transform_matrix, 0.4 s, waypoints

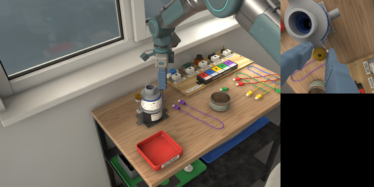R 722 -93 148, 0 1 -100, 73 -68 -1, 30. Camera 25 460 783, 67 -42 -61, -58 -81 -8
matrix: 0.679 0.735 -0.002 0.722 0.735 -0.679 0.010 -0.093 0.006 -0.008 -1.000 0.148; gripper: 0.030

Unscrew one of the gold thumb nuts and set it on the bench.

matrix: 0.988 0.157 -0.001 0.713 0.157 -0.988 0.006 -0.098 0.000 -0.006 -1.000 0.149
